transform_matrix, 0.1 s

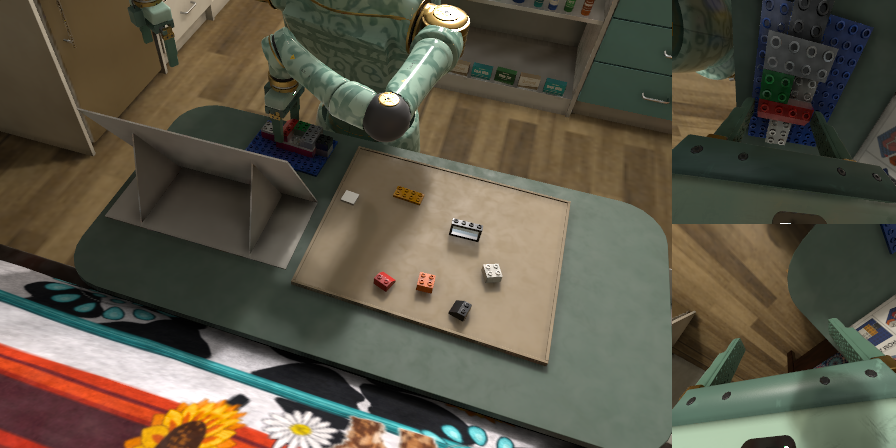R 455 -332 183, 0 0 -100, 35 94 0, 110. L 406 -21 51, 0 0 -100, 99 12 0, 74. Base. Camera 1272 590 957, -56 -31 -77, -50 87 2
right matrix: -0.939 0.345 0.003 0.455 0.345 0.939 -0.001 -0.332 -0.003 0.000 -1.000 0.183; gripper: 0.110
left matrix: -0.117 0.993 0.001 0.406 0.993 0.117 0.003 -0.021 0.003 0.002 -1.000 0.051; gripper: 0.074
base: 0.000 0.000 0.000

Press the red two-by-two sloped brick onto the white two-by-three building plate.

left matrix: -0.074 0.997 0.001 0.410 0.997 0.074 0.003 -0.010 0.003 0.002 -1.000 0.076; gripper: 0.048
